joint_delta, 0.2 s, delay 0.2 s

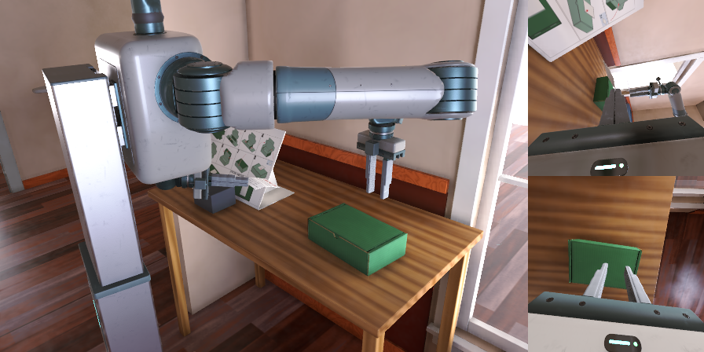R joints 90 32 -107 100 86 -73 64, 600 -148 193, 0 0 -100, 9 -100 1, 40. L joints 24 64 -110 132 93 66 20, 344 188 163, 86 -49 -12, 9 -10 99, 0. Torso joints 828. Base. Camera -199 -924 729, 44 80 -41, 86 -50 -4

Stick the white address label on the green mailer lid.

R500500500501500500500500 L545360542486638493374499 B500500500
